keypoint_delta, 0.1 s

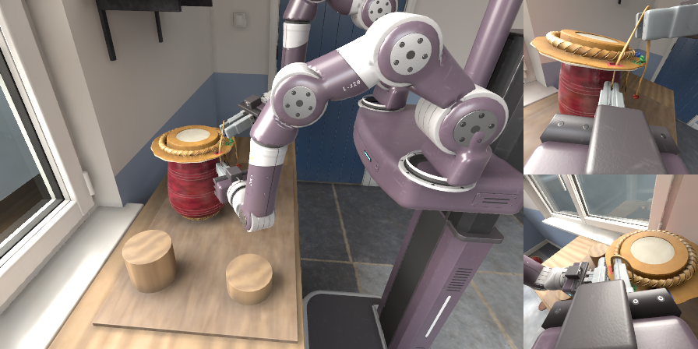R -85 310 715, -77 31 -55, -58 0 81, 16. L -103 411 684, -45 2 89, 89 -2 45, 2. Base. Camera 616, 1 53 85, 100 -2 0

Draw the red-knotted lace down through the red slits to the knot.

R513471545532510465482511527 L533509485483541488493542489 B500500500
